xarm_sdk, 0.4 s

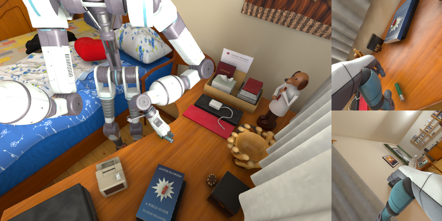R 763 -148 583, 75 66 -2, 63 -71 31, 119, tips 21 -14 152, 30 130 154, 6 130 155. L 312 309 37, -25 35 -90, -78 -63 -3, 29, tips 24 -24 134, 24 -93 136, 9 -54 93. Camera 850 250 833, -67 6 -74, 3 100 5
right.set_servo_cartesian([763.0, -147.6, 583.5, 93.4, -71.9, 128.0])
right.set_gripper_position(850)
right.move_thumb(21.3, -13.6, 151.9)
right.move_index(29.9, 129.6, 153.6)
right.move_middle(5.8, 130.2, 154.5)
left.set_servo_cartesian([311.7, 309.1, 36.7, -178.4, 25.3, -50.5])
left.set_gripper_position(211)
left.move_thumb(24.2, -23.6, 133.6)
left.move_index(24.3, -92.7, 135.5)
left.move_middle(8.5, -54.2, 92.7)

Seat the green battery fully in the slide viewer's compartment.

right.set_servo_cartesian([762.9, -147.7, 583.5, 93.3, -71.9, 128.1])
right.move_thumb(21.2, -13.5, 151.9)
left.set_servo_cartesian([297.1, 279.0, 31.2, -178.3, 25.3, -50.5])
left.set_gripper_position(212)
left.move_thumb(24.1, -24.0, 133.6)
left.move_index(23.9, -92.7, 135.5)
left.move_middle(8.6, -54.2, 92.6)
